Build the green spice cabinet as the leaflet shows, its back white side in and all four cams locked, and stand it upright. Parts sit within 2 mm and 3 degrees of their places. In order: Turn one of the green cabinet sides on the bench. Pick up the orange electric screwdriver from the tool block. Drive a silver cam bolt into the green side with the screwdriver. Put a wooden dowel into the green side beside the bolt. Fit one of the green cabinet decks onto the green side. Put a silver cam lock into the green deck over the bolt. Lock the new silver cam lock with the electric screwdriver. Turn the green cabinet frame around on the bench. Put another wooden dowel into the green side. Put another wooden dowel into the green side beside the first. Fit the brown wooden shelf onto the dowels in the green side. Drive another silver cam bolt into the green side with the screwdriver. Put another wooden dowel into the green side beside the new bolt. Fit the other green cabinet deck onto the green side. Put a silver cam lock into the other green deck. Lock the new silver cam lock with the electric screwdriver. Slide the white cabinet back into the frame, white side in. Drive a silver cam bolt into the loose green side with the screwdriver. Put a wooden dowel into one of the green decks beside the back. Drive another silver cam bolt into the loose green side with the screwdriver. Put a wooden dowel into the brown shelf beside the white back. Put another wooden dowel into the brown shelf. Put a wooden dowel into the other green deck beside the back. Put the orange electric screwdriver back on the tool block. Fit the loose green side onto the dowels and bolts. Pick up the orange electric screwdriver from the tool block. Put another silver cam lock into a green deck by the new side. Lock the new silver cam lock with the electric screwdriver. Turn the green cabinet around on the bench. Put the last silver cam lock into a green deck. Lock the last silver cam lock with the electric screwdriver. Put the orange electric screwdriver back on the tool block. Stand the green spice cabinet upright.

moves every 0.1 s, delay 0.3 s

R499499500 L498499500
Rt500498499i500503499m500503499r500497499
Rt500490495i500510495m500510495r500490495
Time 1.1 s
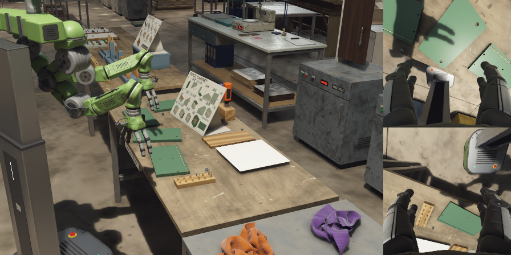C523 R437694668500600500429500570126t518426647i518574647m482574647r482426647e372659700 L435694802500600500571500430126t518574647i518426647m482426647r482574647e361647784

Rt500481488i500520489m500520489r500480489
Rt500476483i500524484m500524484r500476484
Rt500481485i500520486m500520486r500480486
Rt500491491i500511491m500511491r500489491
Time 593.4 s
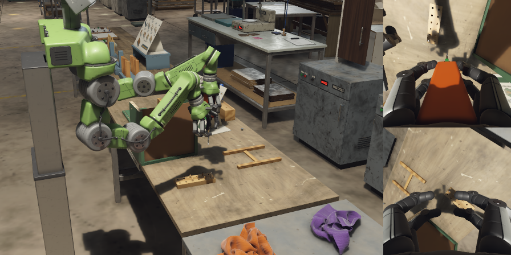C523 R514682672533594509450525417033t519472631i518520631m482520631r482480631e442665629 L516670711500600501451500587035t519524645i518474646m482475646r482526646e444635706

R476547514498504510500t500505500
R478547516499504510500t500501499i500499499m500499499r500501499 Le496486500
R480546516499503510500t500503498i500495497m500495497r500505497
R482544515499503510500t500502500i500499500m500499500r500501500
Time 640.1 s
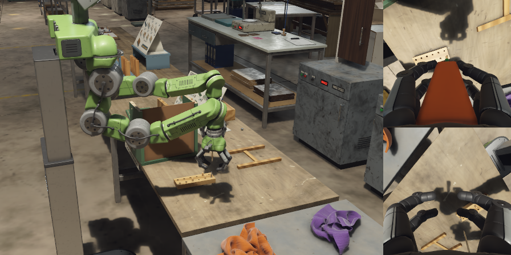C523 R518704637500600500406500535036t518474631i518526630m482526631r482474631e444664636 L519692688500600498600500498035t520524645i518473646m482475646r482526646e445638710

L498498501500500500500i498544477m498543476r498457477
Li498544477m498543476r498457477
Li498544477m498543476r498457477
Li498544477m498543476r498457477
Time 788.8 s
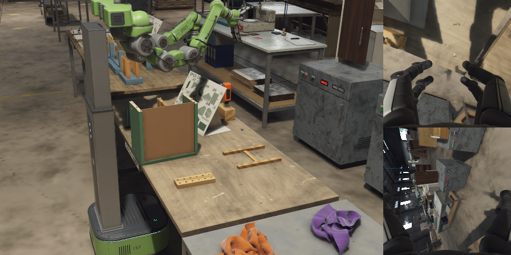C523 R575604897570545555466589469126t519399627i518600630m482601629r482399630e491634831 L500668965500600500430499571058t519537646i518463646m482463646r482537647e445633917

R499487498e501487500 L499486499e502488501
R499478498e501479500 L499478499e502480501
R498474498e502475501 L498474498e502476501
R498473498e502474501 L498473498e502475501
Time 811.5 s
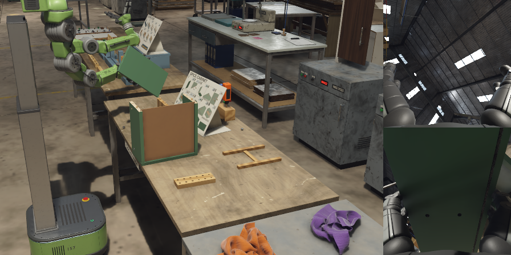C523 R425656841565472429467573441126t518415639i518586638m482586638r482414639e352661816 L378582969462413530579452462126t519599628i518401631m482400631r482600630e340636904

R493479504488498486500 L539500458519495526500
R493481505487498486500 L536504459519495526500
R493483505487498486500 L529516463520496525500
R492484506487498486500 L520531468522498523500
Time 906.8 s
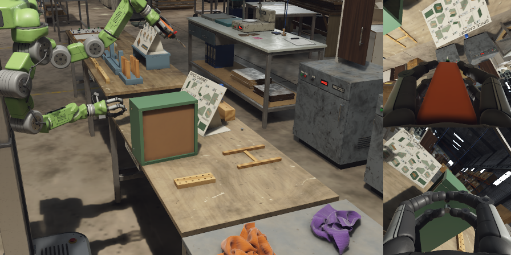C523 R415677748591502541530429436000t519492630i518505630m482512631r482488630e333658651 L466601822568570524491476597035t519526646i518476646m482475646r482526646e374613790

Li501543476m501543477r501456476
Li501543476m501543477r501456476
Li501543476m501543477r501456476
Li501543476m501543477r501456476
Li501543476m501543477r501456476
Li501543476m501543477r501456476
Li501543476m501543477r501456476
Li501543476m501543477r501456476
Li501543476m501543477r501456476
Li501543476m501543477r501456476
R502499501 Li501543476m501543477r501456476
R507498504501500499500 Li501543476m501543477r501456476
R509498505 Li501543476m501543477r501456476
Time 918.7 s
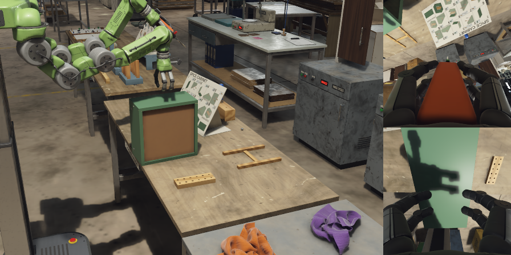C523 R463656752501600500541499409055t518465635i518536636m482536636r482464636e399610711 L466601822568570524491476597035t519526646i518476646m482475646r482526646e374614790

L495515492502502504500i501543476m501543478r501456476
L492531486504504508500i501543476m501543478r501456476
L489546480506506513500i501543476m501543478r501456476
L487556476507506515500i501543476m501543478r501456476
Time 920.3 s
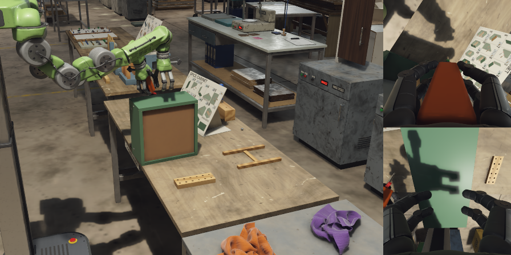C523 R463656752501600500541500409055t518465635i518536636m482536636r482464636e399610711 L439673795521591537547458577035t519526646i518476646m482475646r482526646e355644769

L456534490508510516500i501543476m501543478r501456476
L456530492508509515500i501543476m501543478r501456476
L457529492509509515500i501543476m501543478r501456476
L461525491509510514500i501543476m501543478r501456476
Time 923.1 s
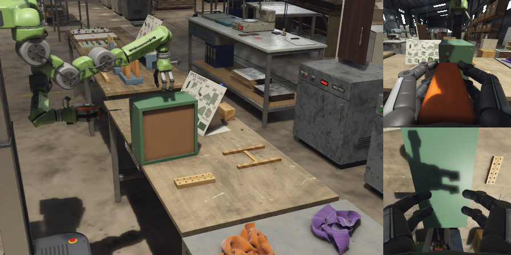C523 R463656752501600500541500409055t518465635i518536636m482536636r482464636e399610711 L383677730591505542542501409034t519526646i518476646m482475646r482526646e305656775

L499499499i502543476m502543477r502456476
Li502543476m502543477r502456476
Li502543476m502543478r502456476
Li502543477m502543478r502456476
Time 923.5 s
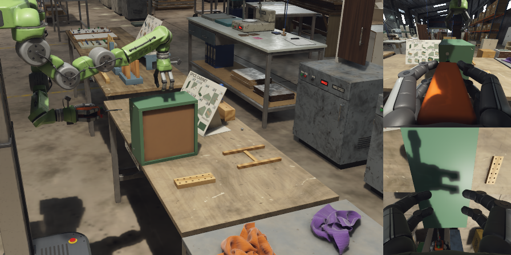C523 R463656752501600500541500409055t518465635i518536636m482536636r482464636e399610711 L383677730591505542542501409034t519526646i518476646m482475646r482526646e305654775

L500499499i502543477m502543478r502456476
Li502543476m502543477r502456476
Li502543476m502543477r502456476
Li502543476m502543477r502456476
Li502543477m502543478r502456476
Li502543477m502543478r502456476
Li502543476m502543477r502456476
Li502543476m502543477r502456476
Li502543476m502543477r502456476
Li502543477m502543478r502456476
Li502543477m502543478r502456476
Li502543476m502543477r502456476
Li502543476m502543477r502456476
Li502543476m502543477r502456476
Lt499469487i502543477m502543478r502456476
R498499500 Li502543477m502543478r502456476
Li502543476m502543477r502456476
Li502543476m502543477r502456476
Li502543476m502543477r502456476
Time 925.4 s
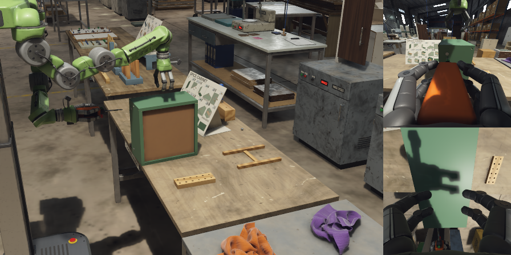C523 R463656752501600500541500409055t518465635i518536636m482536636r482464636e399610711 L383677730591505542542501409034t519526646i518476646m482475646r482526646e305654775

Li502543476m502543477r502456476
R499502499 Li502543476m502543477r502456476
R499508499 Li502543476m502543477r502456476
R500516500 Li502543476m502543477r502456476
R500524501 Li502543476m502543477r502456476
R500524501501499500500 Li502543476m502543477r502456476
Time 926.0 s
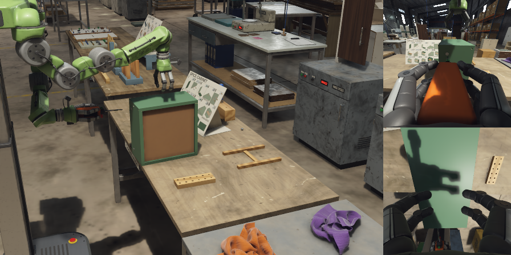C523 R463656752501600500541500409055t518465635i518536636m482536636r482464636e399610711 L383677730591505542542501409034t519526646i518476646m482475646r482526646e305654775

R500521500 Li502543476m502543477r502456476
R499516500500500500500 Li502543476m502543477r502456476
R498510500 Li502543476m502543477r502456476
R499504500 Li502543476m502543477r502456476
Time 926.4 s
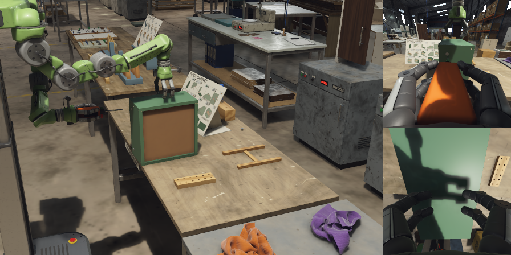C523 R464666753500600500541500409055t518465635i518536636m482536636r482464636e399616711 L383677730591505542542501409034t519526646i518476646m482475646r482526646e305654775

Li502543476m502543477r502456476
Li502543476m502543477r502456476
Rm500500501r500499501 Li502543476m502543477r502456476
Li502543476m502543477r502456476
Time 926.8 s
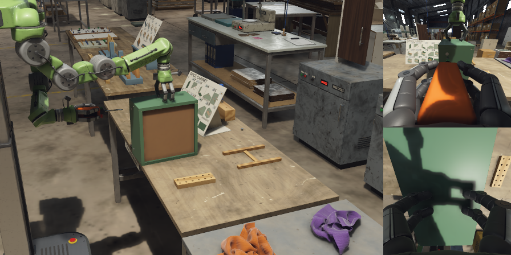C523 R464669753501600500541500409055t518465635i518536636m482536635r482465635e399619712 L383677730591505542542501409034t519526646i518476646m482475646r482526646e305654775

R498506499t500499501 Li502543476m502543477r502456476
R498509499 Li502543476m502543477r502456476
R498511499i500501501 Li502543476m502543477r502456476
R499512499 Li502543476m502543477r502456476
R499514499m500500502r500498502 Li502543476m502543477r502456476
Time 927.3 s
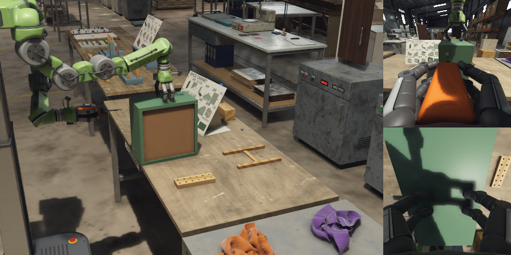C523 R464670753501600500541500409055t518465635i518536635m482536635r482465635e399619712 L383677730591505542542501409034t519526646i518476646m482475646r482526646e305654775

Li502543476m502543477r502456476
Rt500498501 Li502543476m502543477r502456476
Li502543476m502543477r502456476
Li502543476m502543477r502456476
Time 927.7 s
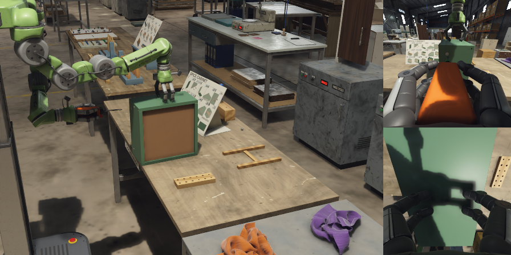C523 R464670753501600500541500409055t518465635i518536635m482536635r482464635e400619712 L383677730591504542542501409034t519526646i518476646m482475646r482526646e305654775

Rm500500503r500498503 Li502543476m502543477r502456476
Ri500501502 Li502543476m502543477r502456476
R498515499 Li502543476m502543477r502456476
Li502543476m502543477r502456476
R498516499t500498502r500497503 Li502543476m502543477r502456476
Li502543476m502543477r502456476
Li502543476m502543477r502456476
Rt500497501 Li502543476m502543477r502456476
Ri500502501 Li502543476m502543477r502456476
Li502543476m502543477r502456476
L502500501i502543476m502543477r502456476
L504501501i502543476m502543477r502456476
Rr500496503 Li502543476m502543477r502456476
L502500501i502543476m502543477r502456476
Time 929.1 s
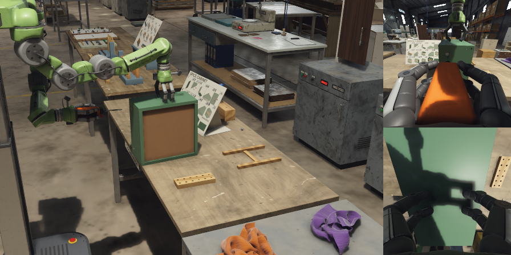C523 R464669753501600501541500409056t518464636i518536636m482536636r482464636e400619712 L383677730591504542542501409034t519526646i518476646m482475646r482526646e305654775

Rm500501503 Li502543476m502543477r502456476
Li502543476m502543477r502456476
L502500501i502543477m502543478r502456476
Ri500503501 L505500503i502543477m502543478r502456476
L509500505i502543476m502543477r502456476
Rt501498500 L514500508500500500500i502543476m502543477r502456476
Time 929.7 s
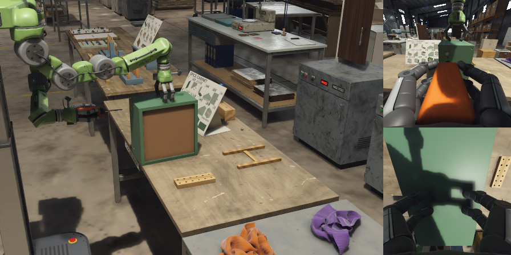C523 R464669753501600500541500409056t518464636i518536636m482536636r482464636e400619712 L383677730591504542542501409034t519526646i518476646m482475646r482526646e305654775

L519501511i502543476m502543477r502456476
Rr500495503 L517501510i502543477m502543478r502456476
Ri500503500 L512501506i502543477m502543478r502456476
Rt499500500 L507500503i502543476m502543477r502456476
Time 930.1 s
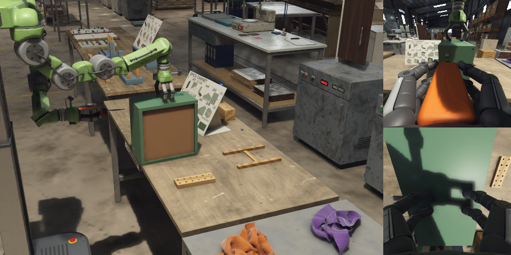C523 R464669753501600500541500409056t518464636i518536636m482536636r482464636e400619712 L387677732591504542542500409034t519526646i518476646m482475646r482526646e305655775

Li502543476m502543477r502456476
Rt499501500 Li502543476m502543477r502456476
Li502543476m502543477r502456476
Rm500502503 Lt499469486i502543476m502543477r502456476
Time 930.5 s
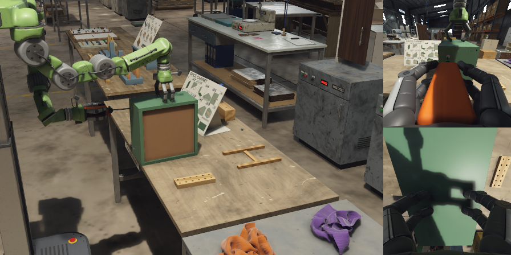C523 R464669753501600500541500409058t519463636i518537636m482536636r482464636e400618712 L392678735591504542542500409034t519526646i518476646m482475646r482526646e304655775

Ri500501501r500494503 Li502543476m502543477r502456476
Ri500500501 Li502543477m502543478r502456476
Rt501501501 Li502543476m502543477r502456476
Li502543476m502543477r502456476
Li502543476m502543477r502456476
Ri500499500 Li502543476m502543477r502456476
Li502543476m502543477r502456476
L503500501500500500500i502543476m502543477r502456476
Rr500493502 L505500502i502543476m502543477r502456476
Rt499500500i500499500 L505500502i502543476m502543477r502456476
Ri500498500 L505500502i502543476m502543477r502456476
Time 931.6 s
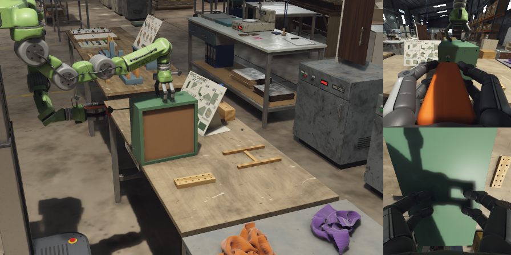C523 R464669753501600500541500409057t519464636i518537636m482536636r482464636e400619712 L392677735591504542542500409034t518526646i518476646m482475646r482526646e303655775

L505500502i502543476m502543477r502456476
Ri500498501 L505500502i502543477m502543478r502456476
Rm500503503r500494503 Li502543477m502543478r502456476
Li502543477m502543478r502456476
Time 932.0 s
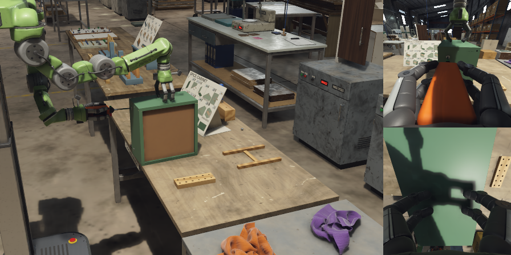C523 R464669753501600500541500409056t518464636i518537636m482536636r482464635e400618712 L393678735591504542542501409034t518526646i518476646m482475646r482526646e303655775

R498517500 Li502543477m502543478r502456476
Rm500504502 L506500502i502543477m502543478r502456476
Rt501500500 Li502543477m502543478r502456476
Li502543477m502543478r502456476
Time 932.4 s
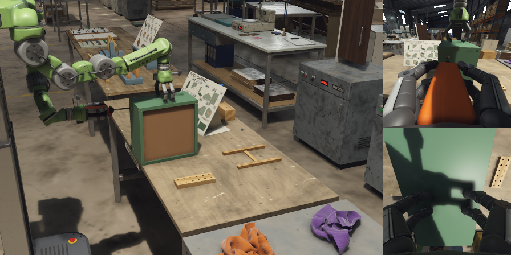C523 R464669753501600500541500409055t518464636i518536636m482535636r482464635e400618712 L393677736591504542542500409034t518526646i518476646m482475646r482526646e303655775

R498517499i500499500 Li502543477m502543478r502456476
Rm500504503 Li502543477m502543478r502456476
Rt500499500 Li502543477m502543478r502456476
Li502543477m502543478r502456476
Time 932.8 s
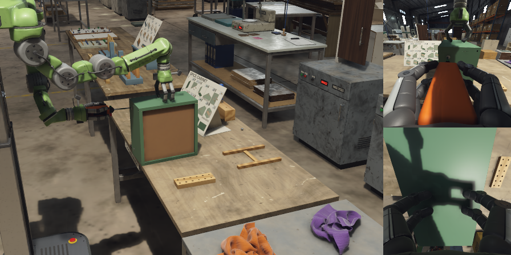C523 R464669753501600500541500409055t519465636i518536636m482536636r482464635e400618712 L393677736590504543543500410034t518526646i518476646m482475646r482526646e303655775

Ri500500501m500505503 Li502543477m502543478r502456476
Li502543477m502543478r502456476
Li502543477m502543478r502456476
Rt499500500r500493504 Li502543477m502543478r502456476
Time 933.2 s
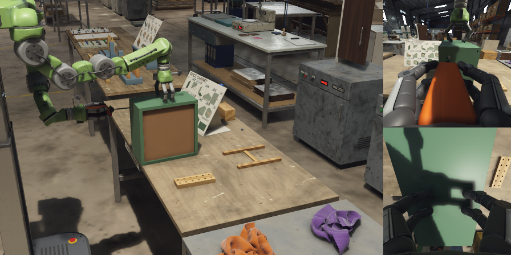C523 R464669753501600500541500409055t519464635i518536636m482536635r482464635e400618712 L393677736590504543543500410034t518526646i518476646m482475646r482526646e303655775

L506501501i502543477m502543478r502456476
Li502543477m502543478r502456476
Rr500493504 Li502543477m502543478r502456476
Li502543477m502543478r502456476
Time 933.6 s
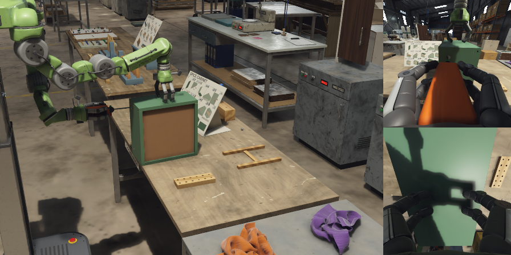C523 R464669753501600500541500409056t519464635i518536636m482536636r482464635e400618712 L393677736590503543543500410034t518526646i518476646m482475646r482526646e303655775

Rm500505503 Li502543477m502543478r502456476
Ri500501500 Li502542477m502543477r502456476
Li502542477m502543478r502456476
Li502542478m502543478r502456476
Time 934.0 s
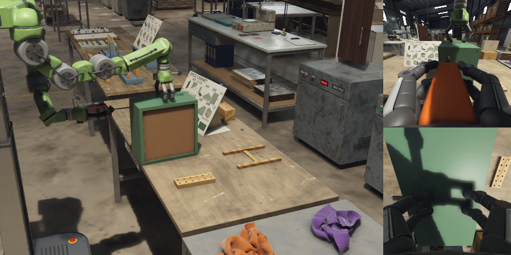C523 R464669753501600500541500409056t518464635i518536636m482536636r482464636e400618712 L393677736590503543543500410034t518526646i518476646m482475646r482526646e304655775

Li502542478m502543478r502456476
Li502542478m502543478r502456476
Rr500492504 Li502542478m502543478r502456476
Li502542478m502543478r502456476
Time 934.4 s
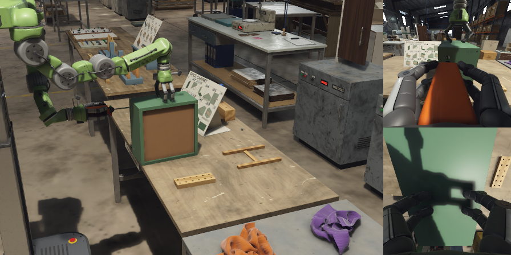C523 R464669753501600500541500409056t518464635i518536636m482536636r482464636e400618712 L393677735591503542542500409034t518526646i518476646m482475646r482526646e303655775

Rm500505504 Li502542478m502543478r502456476
Li502542478m502543478r502456476
Li502542478m502543478r502456476
Li502542478m502543478r502456476
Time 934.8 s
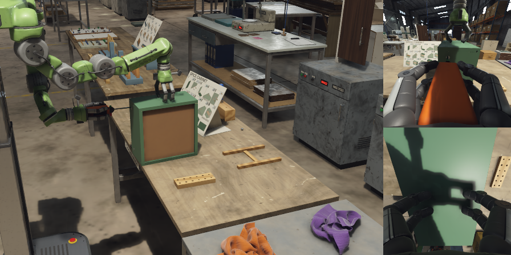C523 R464669753501600500541500409056t518464635i518536636m482536636r482464636e400618712 L393677735591503542542500409034t518526646i518476646m482475646r482526646e303655775

Rm500506503 Li502542478m502543478r502456476
Ri500499500 Li502542478m502543478r502456476
Ri500499500 Li502542478m502543478r502456476
L503501501i502542478m502543478r502456476
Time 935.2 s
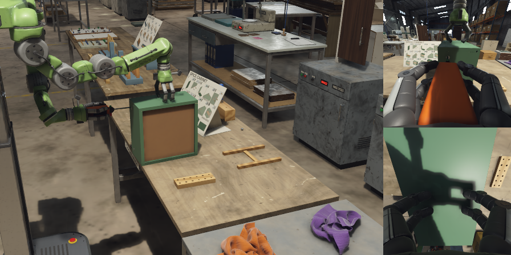C523 R464669753501600500541500409056t518464635i518536636m482536636r482464636e400618712 L393677735591503542542500409034t518526646i518476646m482475646r482526646e303655775

L498501499499500502500i502542478m502543478r502456476
Rr500491503 L491501495i502542478m502543478r502456476
L483500491i502542478m502543478r502456476
Ri500500501m500506504r500491504 L481499490i502542478m502543478r502456476
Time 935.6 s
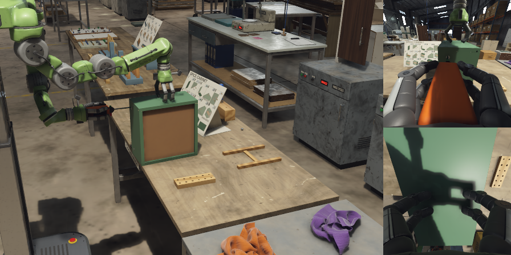C523 R464669753501600500541500409056t518464635i518536636m482536636r482464636e400618712 L393677735591503542542500409034t518526646i518476646m482475646r482526646e303655775

Rt501500501 L486499493i502542478m502543478r502456476
R498516499r500491504 L493499496500500501500i502542478m502543478r502456476
Rm500507504 L498500499i502542478m502543478r502456476
Ri500501500 L500500500i502542478m502543478r502456476
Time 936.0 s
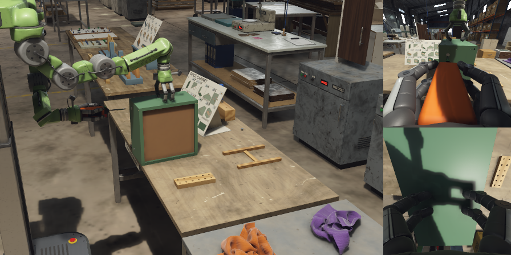C523 R464669753501600500541500409056t518464635i518536636m482536635r482464636e400618712 L386677732591505542542500409034t518526646i518476646m482475646r482526646e304655776

Li502542478m502543478r502456476
Li502542478m502543478r502456476
Li502542478m502543478r502456476
Rt499499500 Li502542478m502543478r502456476
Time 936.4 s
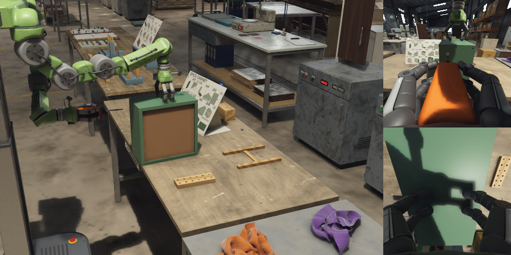C523 R464669753501600500541500409055t519465636i518536636m482536636r482464636e400618712 L384677731591505542542501409034t518526646i518476646m482475646r482526646e305654776

Li502542478m502543478r502456476
Li502542478m502543478r502456476
Rm500508503 Li502542478m502543478r502456476
Li502542478m502543478r502456476
Rr500490503 Li502542478m502543478r502456476
Rt501499500 L503500501i502542478m502543478r502456476
L506500502i502542478m502543478r502456476
L511500505i502542478m502543478r502456476
Rt500500501i500501501 L517500508500501500500i502542478m502543478r502456476
L518500508i502542478m502543478r502456476
L514501506i502542478m502543478r502456476
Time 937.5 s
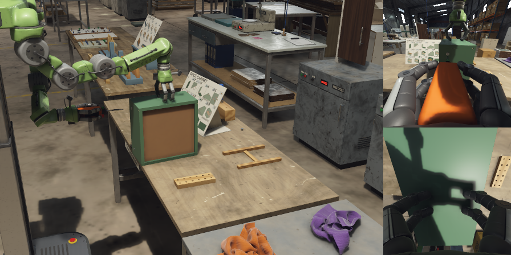C523 R464669753501600500541500409057t519464636i518536636m482536636r482464636e400618712 L385677732591505542542501409034t518526646i518476646m482475646r482526646e305655776

L509500504i502542478m502543478r502456476
L505500502i502542478m502543478r502456476
Rm500508504 Li502542478m502543478r502456476
Li502542478m502543478r502456476
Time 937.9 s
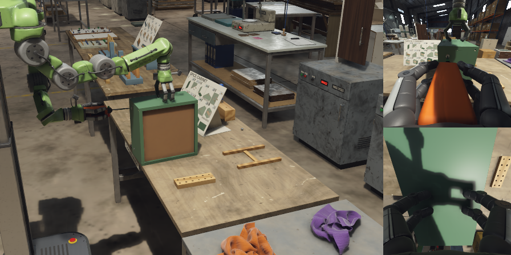C523 R464669753501600500541500409057t519464636i518536636m482536636r482464636e400618712 L392678735591505541542501409034t518526646i518476646m482475646r482526646e303655776

Li502542478m502543478r502456476
Li502542478m502543477r502456475
Li502542478m502543477r502456475
Rr500489503 Li502542478m502543477r502456475
Li502542478m502543477r502456476
Li502542478m502543477r502456475
Li502542478m502543477r502456475
Li502542478m502543477r502456475
Rr500491503 Li502542478m502543477r502456475
Li502542478m502543477r502456475
L502501500i502542478m502543477r502456475
Ri500500501 Li502542478m502543477r502456475
Li502542478m502543477r502456475
Rt499500500 Li502542478m502543477r502456475
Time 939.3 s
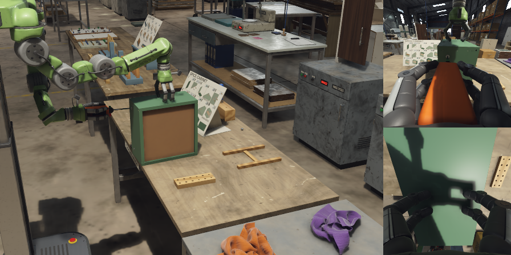C523 R464669753501600500541500409057t519464636i518536636m482536636r482463636e400618712 L392678735591505541541501409034t518526646i518476646m482475646r482526646e303655776

Ri500499500r500492503 Li502542478m502543477r502456475
Ri500499500 L502500501i502542478m502543477r502456475
Ri500499500r500492504 L504500502i502542478m502543477r502456475
Ri500500501 L505500502i502542478m502543477r502456475
Ri500501500r500493504 L506500502i502542478m502543477r502456475
Ri500501500 L506500502i502542478m502543477r502456475
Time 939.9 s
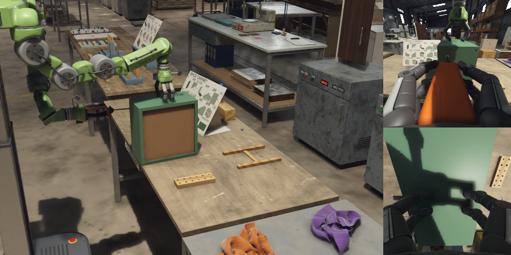C523 R464669753501600500541500409056t518464636i518536636m482536636r482463636e400618712 L393678735591505541541501409034t518526646i518476646m482475646r482526646e303655776

Rt501500500i500501500 Li502542478m502543477r502456475
Ri500500499 L505500501i502542478m502543477r502456475
Ri500499500 L505500502i502542478m502543477r501456475
Rm500507503r500493503 L506500502i502542478m502543477r501456475
